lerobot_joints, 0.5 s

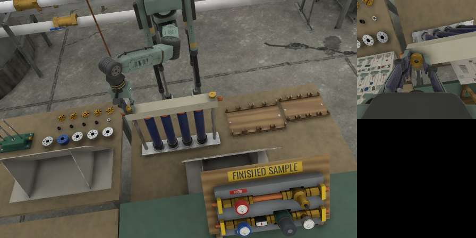R joints -7 108 74 53 -95 -114 142, 806 -218 1055, 0 1 -100, 20 98 1, 29. Torso joints 614. Base. Camera 1644 56 2007, -61 -5 -79, 10 99 -13
{"j1.pos": -7.0, "j2.pos": 108.0, "j3.pos": 73.7, "j4.pos": 53.0, "j5.pos": -95.1, "j6.pos": -113.9, "j7.pos": 141.8, "grip.pos": 24, "t1.pos": 614.4, "forward.pos": 0.0, "left.pos": 0.0, "turn_left.pos": 0.0}

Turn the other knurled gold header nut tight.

{"j1.pos": -6.7, "j2.pos": 107.7, "j3.pos": 73.3, "j4.pos": 52.8, "j5.pos": -94.1, "j6.pos": -113.6, "j7.pos": 150.2, "grip.pos": 20, "t1.pos": 614.4, "forward.pos": 0.1, "left.pos": 0.0, "turn_left.pos": 0.0}
